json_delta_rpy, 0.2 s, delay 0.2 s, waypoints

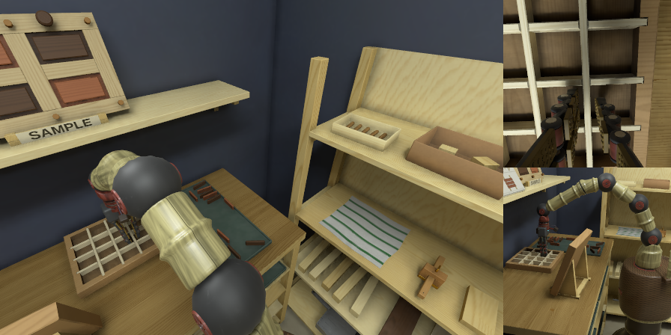R 684 -162 46, -1 0 -100, -35 -94 0, 20. Base. Camera 21 112 771, 38 -71 -59, -88 -48 0

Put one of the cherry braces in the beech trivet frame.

{"arm": {"position": {"x": -1.7, "y": -4.2, "z": 22.2}, "rotation": {"roll": 0.1, "pitch": -0.1, "yaw": -0.2}}, "base": {"forward": 0.4, "left": -0.6, "turn_left": 0.0}}
